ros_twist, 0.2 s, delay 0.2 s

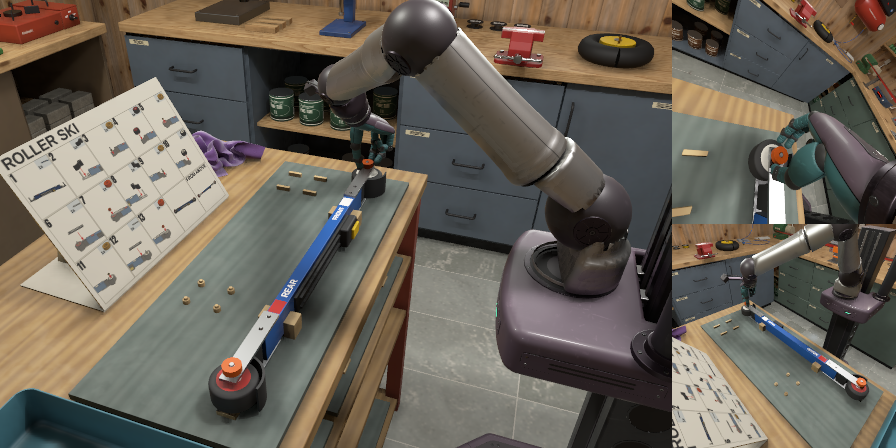R 486 -317 91, -1 1 -100, -41 -91 0, 33, tips 15 23 124, 24 71 125, 6 71 126, -10 40 66, -22 39 59. Base. Camera 176 784 676, 27 -79 -55, -94 -33 1

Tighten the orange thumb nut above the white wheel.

twist: {linear: {x: -0.002, y: 0.001, z: -0.002}, angular: {x: 0.03, y: -0.02, z: 1.41}}
gripper: {position: 0.033}
thumb: {thumb_x: 0.000, thumb_y: 0.000, thumb_z: 0.000}
index: {index_x: 0.000, index_y: 0.000, index_z: 0.000}
middle: {middle_x: 0.000, middle_y: 0.000, middle_z: 0.000}
ring: {ring_x: 0.000, ring_y: 0.000, ring_z: 0.000}
little: {little_x: 0.000, little_y: 0.000, little_z: 0.000}
cmd_vel: {linear: {x: 0.000, y: 0.000}, angular: {z: 0.00}}
